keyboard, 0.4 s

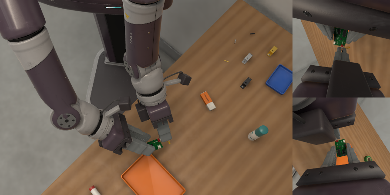R -9 705 127, 75 63 -20, 25 -56 -79, 34. L 39 712 153, 25 81 -54, -25 59 77, 5. Camera 1695, -1 94 34, 100 1 0

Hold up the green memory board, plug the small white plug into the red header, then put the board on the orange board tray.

R> x10 L> x5
